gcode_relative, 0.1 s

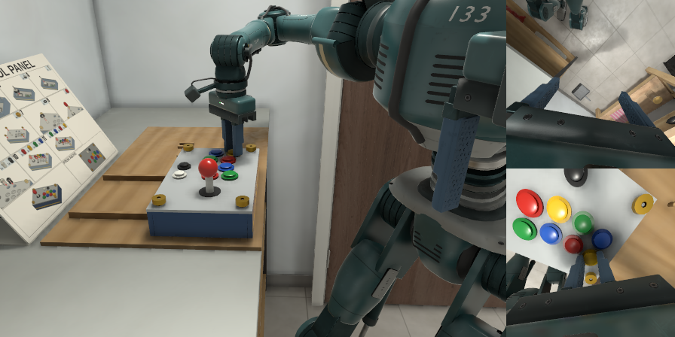R 271 -336 82, 0 0 -100, 20 -98 0, 24. L 334 290 255, 0 0 -100, 0 100 0, 110. Base. Camera 585 398 401, -40 -81 -42, -89 45 -1

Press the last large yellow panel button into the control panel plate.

T1 G91 G1 X-0.1 Y-0.1 Z2.5 A0.0 B0.0 C0.0 S0.0
